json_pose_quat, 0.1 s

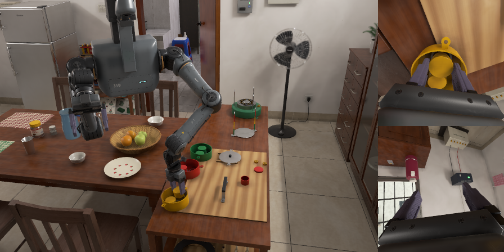R 674 -225 621, 78 0 -62, 0 100 0, 94. L 411 135 71, 5 8 -100, 86 50 8, 52. Base. Camera 1742 -196 1144, -85 26 -46, 31 95 -3
{"right": {"position": [0.674, -0.225, 0.621], "rotation": [0.435, -0.001, 0.901, -0.001], "gripper": 0.094}, "left": {"position": [0.411, 0.135, 0.071], "rotation": [0.001, -0.499, -0.865, -0.048], "gripper": 0.052}, "base": [0.000, 0.000, 0.000]}

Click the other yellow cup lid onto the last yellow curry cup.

{"left": {"position": [0.412, 0.137, 0.056], "rotation": [-0.001, -0.499, -0.865, -0.048], "gripper": 0.042}}
